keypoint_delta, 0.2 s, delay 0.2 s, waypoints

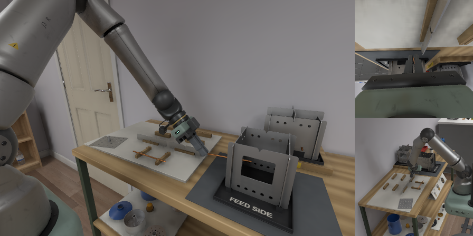R 84 264 483, 60 75 -27, 41 0 91, 4. Base. Camera 304, -1 29 96, 100 2 0

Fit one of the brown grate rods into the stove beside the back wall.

R572500490487500485489500473 B500499500
